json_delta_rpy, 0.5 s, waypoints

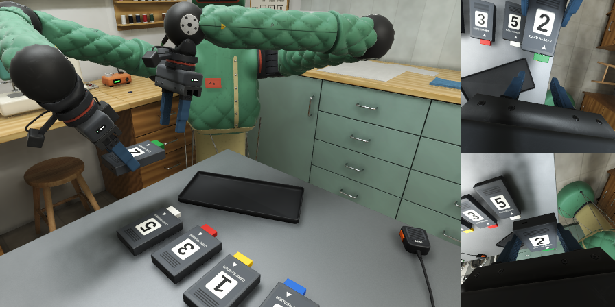R 836 -275 990, -28 38 -88, -81 -59 0, 70. L 751 -177 1025, 15 -21 -97, -81 -59 1, 52. Camera 1407 -122 1282, -88 10 -46, 12 99 -1

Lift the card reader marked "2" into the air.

{"right": {"position": {"x": 0.8, "y": 0.3, "z": -0.7}, "grip": 0.53}, "left": {"position": {"x": 19.0, "y": -28.2, "z": -30.0}}}
